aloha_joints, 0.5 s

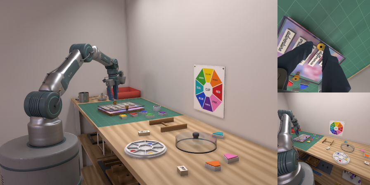R joints -42 51 58 -2 64 108, 584 492 76, 10 6 -99, 90 41 12, 33. Torso joints 56. Base. Camera -107 -1209 414, 45 88 -16, 88 -46 -3
[-0.735, 0.887, 1.009, -0.028, 1.124, 1.890, 0.37, 0.056, 0.000, 0.000, 0.000]

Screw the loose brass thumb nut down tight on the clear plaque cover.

[-0.736, 0.596, 1.414, -0.027, 0.873, 1.894, 0.66, 0.056, 0.000, 0.000, 0.000]
